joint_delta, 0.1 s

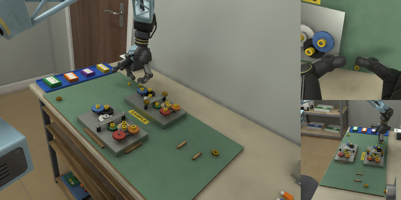R joints 5 63 28 75 -29 54 -60, 834 148 82, -9 1 -100, 4 100 0, 18, tips 0 -22 158, 30 125 157, 0 19 161, -30 125 157. Torso joints 556. Camera 47 -420 596, 72 44 -54, 57 -82 10

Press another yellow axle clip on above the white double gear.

R472559501380502555469501t500499500i500500500m500501500r500500500
